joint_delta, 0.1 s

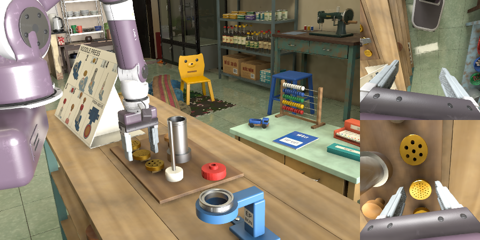R joints 32 57 15 95 -1 13 -52, 392 -399 872, 0 0 -100, -34 94 0, 68. L joints -38 22 -11 114 0 55 38, 348 -39 1193, 0 0 -100, 0 100 0, 94. Torso joints 824. Base. Camera -552 -321 1287, 92 -19 -33, -22 -97 -6

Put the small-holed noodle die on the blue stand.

R501501499499501502498460 L500501500499500500500500
